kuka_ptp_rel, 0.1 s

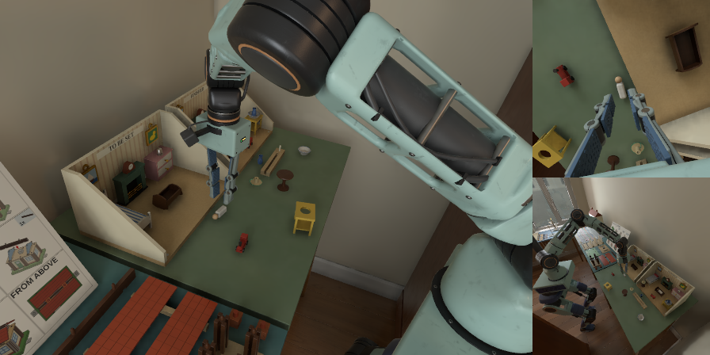R joints -42 57 -61 97 56 62 41, 551 12 70, 0 0 -100, 98 20 0, 26. Torso joints 320. Base. Camera 103 436 557, 50 -65 -58, -74 -66 10

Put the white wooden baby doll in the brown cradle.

PTP_REL {A1 0.52, A2 0.74, A3 0.97, A4 -0.11, A5 0.62, A6 -0.88, A7 -0.23}
GRIP(22.1)
